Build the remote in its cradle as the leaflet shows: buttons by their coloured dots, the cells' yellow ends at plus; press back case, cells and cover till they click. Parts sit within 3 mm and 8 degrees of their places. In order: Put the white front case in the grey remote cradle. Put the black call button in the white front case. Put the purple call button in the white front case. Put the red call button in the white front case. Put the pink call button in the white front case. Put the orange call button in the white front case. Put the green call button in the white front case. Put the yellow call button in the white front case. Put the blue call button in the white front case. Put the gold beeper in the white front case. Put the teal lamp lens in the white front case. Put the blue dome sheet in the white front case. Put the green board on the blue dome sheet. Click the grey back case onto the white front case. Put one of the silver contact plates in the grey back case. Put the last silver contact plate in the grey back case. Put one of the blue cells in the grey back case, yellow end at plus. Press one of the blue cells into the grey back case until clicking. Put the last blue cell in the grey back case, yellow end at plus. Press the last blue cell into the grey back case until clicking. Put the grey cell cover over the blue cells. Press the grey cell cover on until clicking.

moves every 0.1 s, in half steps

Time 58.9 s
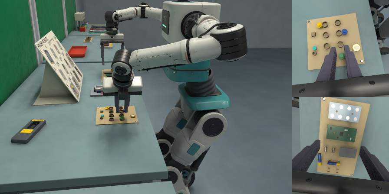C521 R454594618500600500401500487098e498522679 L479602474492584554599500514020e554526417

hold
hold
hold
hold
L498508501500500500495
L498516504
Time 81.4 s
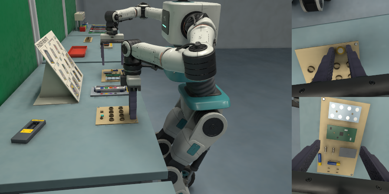C521 R454594618500600500401500487098e498522679 L489609478500600500514500401029e536540420

L500500500500500500489
hold
L500500500
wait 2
L500500500500500500497
hold
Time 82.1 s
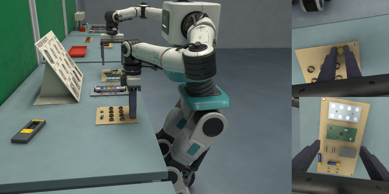C521 R454594618500600500401500487098e498522679 L489609478500600500514500401019e536540420

hold
L500500500500500500496
L500500500500500500509
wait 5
L500482500
L499462506
L492458530
L485466559
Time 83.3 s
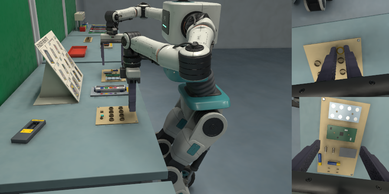C521 R454594618499600500401499487098e498522679 L488603481500600500514500401019e533540421

L481480581
L478492594
L475496598e395524563
L475498598e399494565
L475498598e407486570
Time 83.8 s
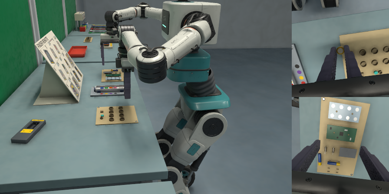C521 R454594618500600500401500487098e498522679 L481600509500600499514499401019e505547436

L477498596e418484572
L477498596e426482579
L475498598e435490585
L475498598e444496588
L476498595e452482585
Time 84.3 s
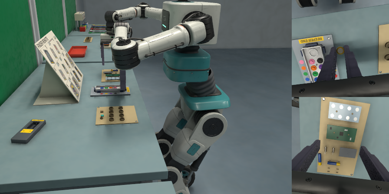C521 R454594618500600500401500487098e498522679 L475600536501600499514499401019e484544460

L478500591e460478582
L478504584
L485514559
L491520533
L496514512
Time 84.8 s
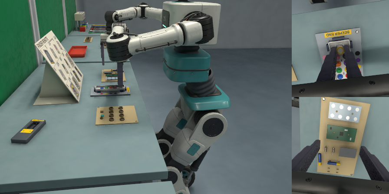C521 R454594618500600500401500487098e498522679 L470603552500600500514499401019e477542478

hold
hold
L500500500
L500502500
L502508499
L502512499
